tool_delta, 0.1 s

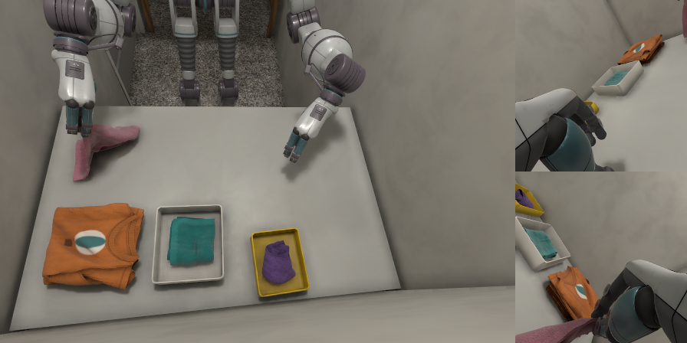R -358 622 381, -28 87 -40, 32 -31 -89, 0, tips 22 53 153, 32 68 155, 7 58 153. L 210 723 424, -12 97 -21, 48 24 85, 44, tips 21 -26 153, 30 -90 154, 6 -90 154. Base. Camera 822, 12 90 42, 99 -13 0

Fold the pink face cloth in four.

R500500500500500500501t502528488i498481491m500493496 L500500500500500500499t500500500i500500500m500499500 B500500500
